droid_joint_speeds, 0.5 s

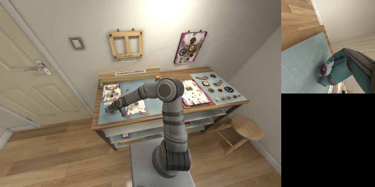R joints 11 41 49 115 0 0 -80, 436 305 851, 41 4 -91, -4 100 3, 28, tips 13 11 105, 13 67 106, 5 36 62. Torso joints 522. Base. Camera 17 146 1492, 65 -11 -75, -17 -99 0

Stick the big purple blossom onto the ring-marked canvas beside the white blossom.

[0.00, 0.00, 0.00, 0.00, 0.00, 0.00, 0.00, 0.80, 0.000, 0.015, 0.000, 0.000, -0.014, 0.000, 0.000, 0.000, 0.000, 0.000, 0.000, 0.000, 0.000]
